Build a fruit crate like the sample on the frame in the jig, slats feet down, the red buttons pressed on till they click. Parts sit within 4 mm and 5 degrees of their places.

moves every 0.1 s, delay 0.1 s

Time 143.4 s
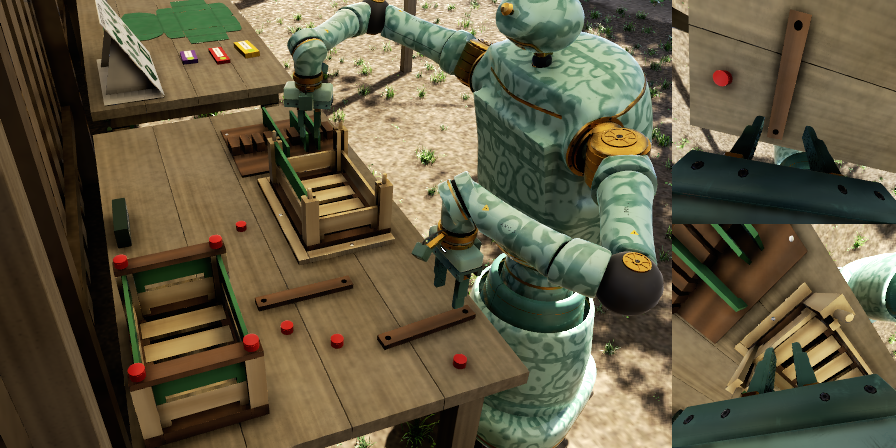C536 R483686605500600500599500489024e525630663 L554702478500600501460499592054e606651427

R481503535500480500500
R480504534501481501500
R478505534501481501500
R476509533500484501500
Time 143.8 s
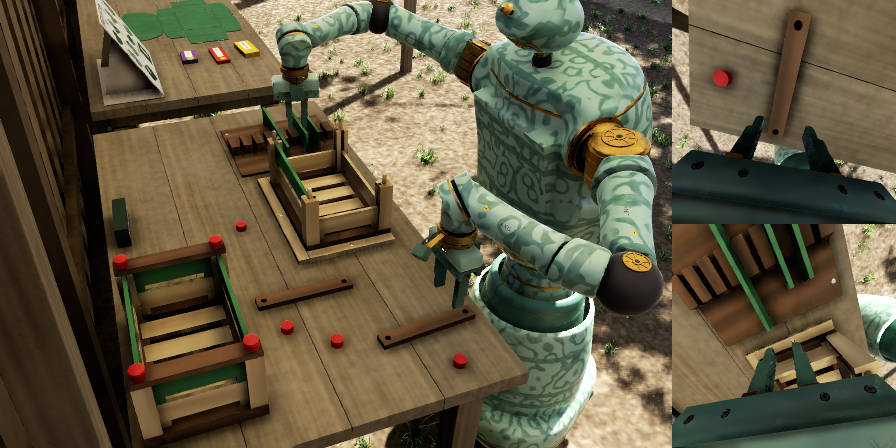C536 R475687621500600501598500518024e529631668 L554702478500600501460499592054e606651427

R476513531500487500500e499501499
R483516521501492501500
R492516508
R497514502
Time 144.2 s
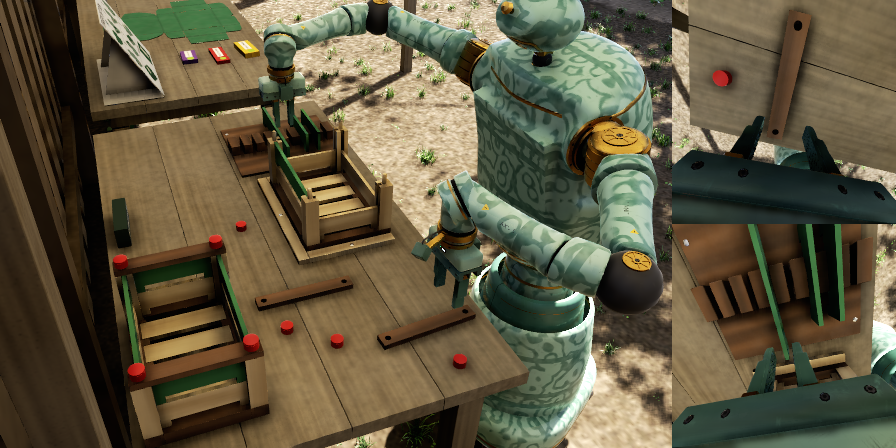C536 R467692631500600501594500533024e529632668 L554702478500600501460499592054e606651427

R499508500500500500500
R501504500
hold
hold
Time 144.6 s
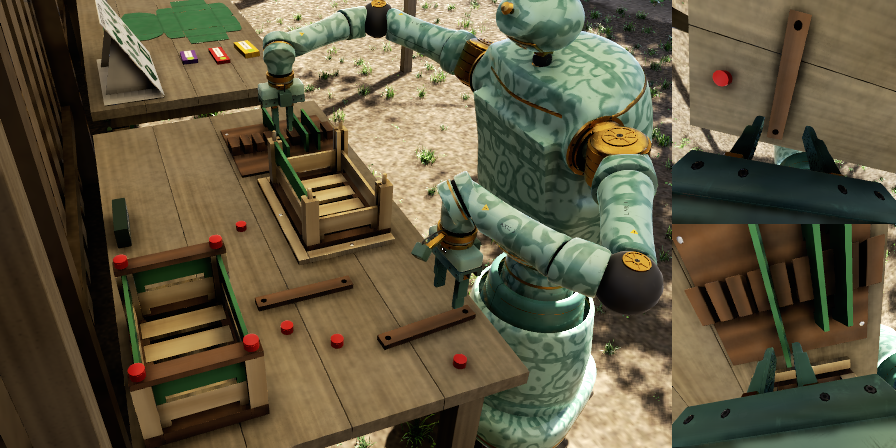C536 R466697632500600501594500534024e528634667 L554702478500600501460499592054e606651427

hold
R497498507
R494497516
R492496526
R489496532
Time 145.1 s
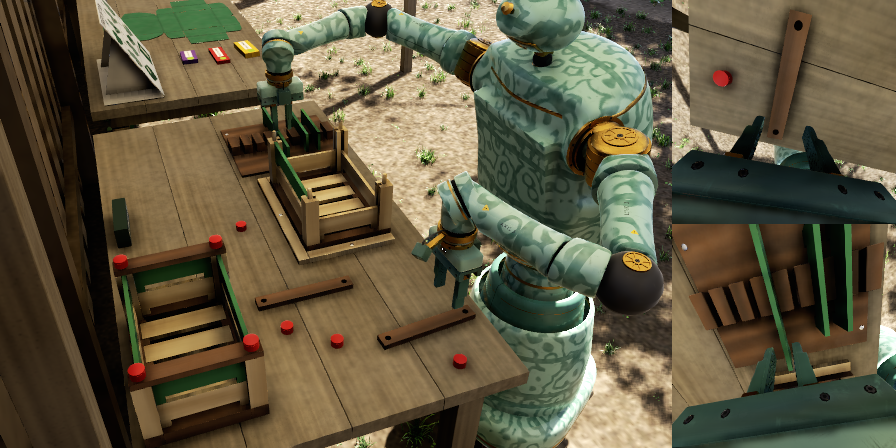C536 R464696635500600501594500534024e529634668 L554702478500600501460499592054e606651427

R488502533
R490509530
R494517520
R497522509
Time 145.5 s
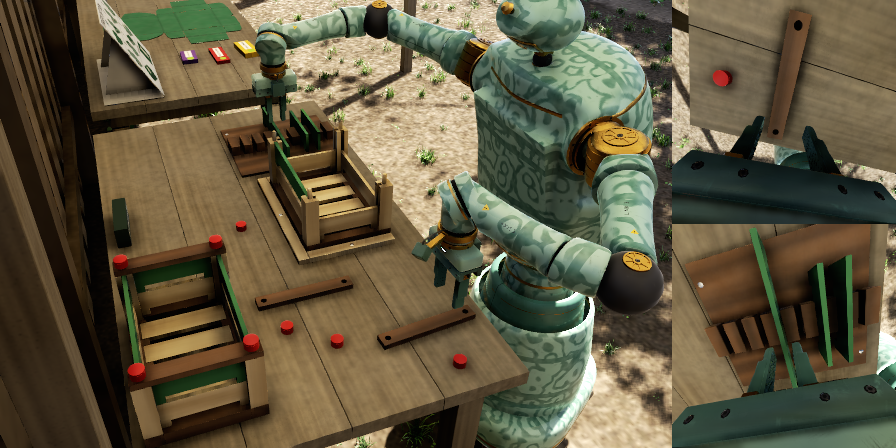C536 R460697649500600501594500534024e529635668 L554702478500600501460499592054e606651427

R499521502
R500516500
R501511500
R501506500
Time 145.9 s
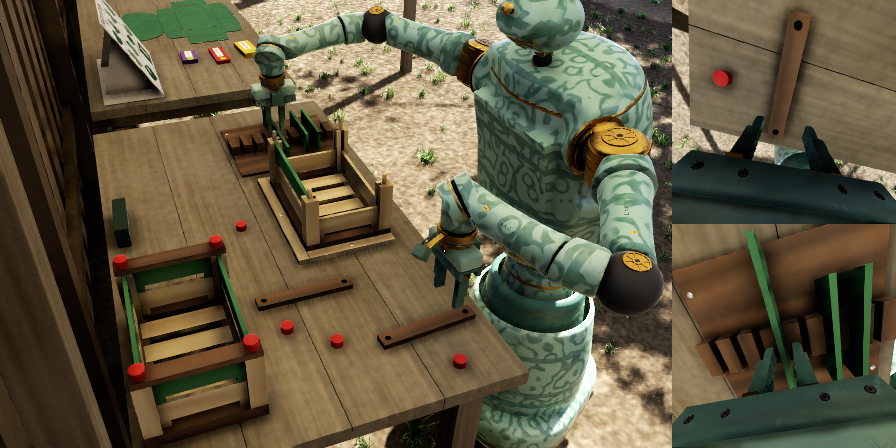C536 R459706651500600502594500534024e528638668 L554703478500600501460499592054e606651427

R500502500
hold
hold
R501500500500500500476
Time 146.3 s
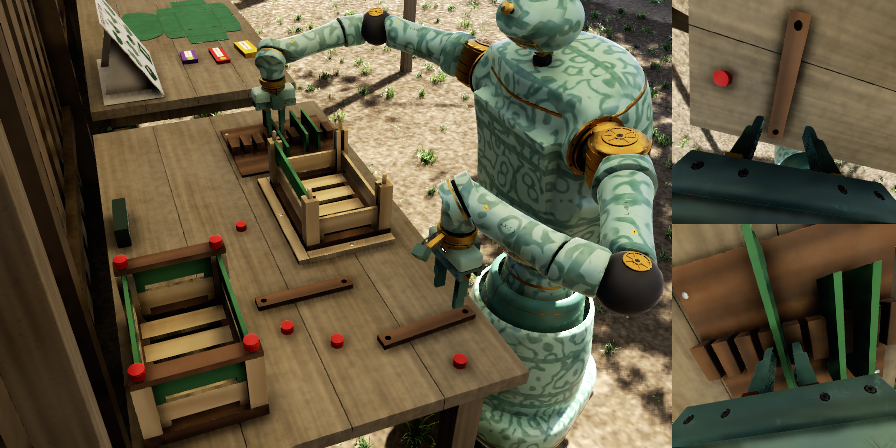C536 R459708651500600502594500534024e528639668 L554702478500600501460499592054e606651427

hold
hold
hold
R501498501
R501489500
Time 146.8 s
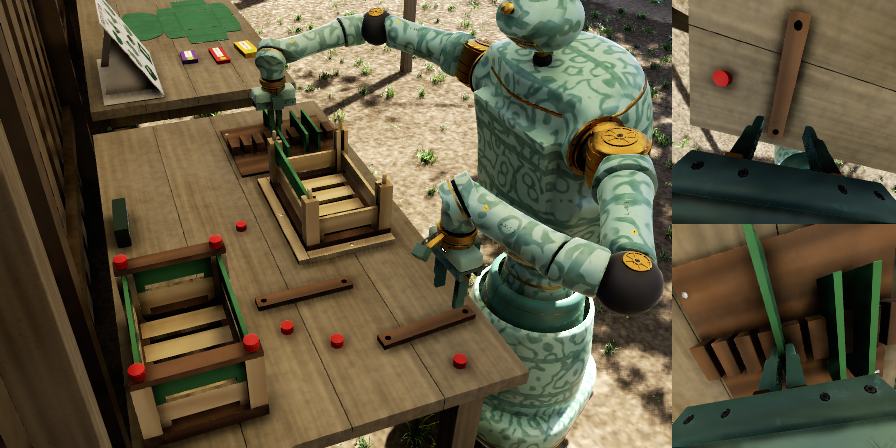C536 R459708651500600502594500534007e528639668 L554702478500600501460499592054e606651427

R501478499
R503468493
R506462486
R511462474501500498500
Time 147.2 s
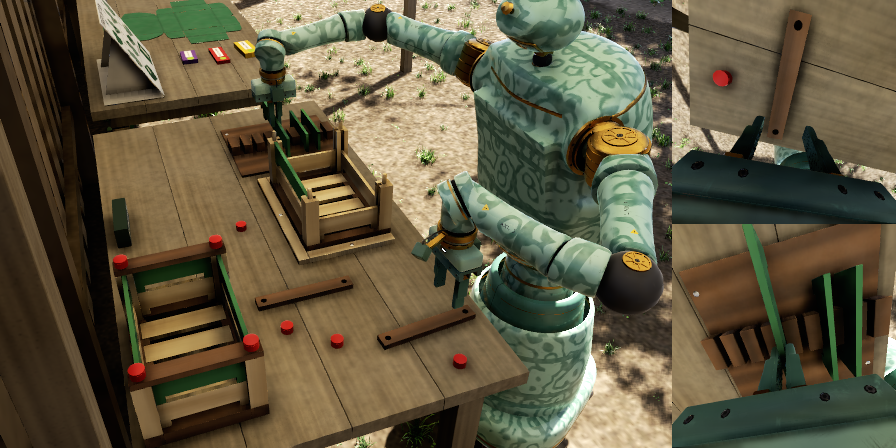C536 R459700650500600501594500534007e529636669 L554702478500600501460499592054e606651427

R515465463501500497500
R517469457501500497500
R518472456501500496500
R520474456500500496500e494483486
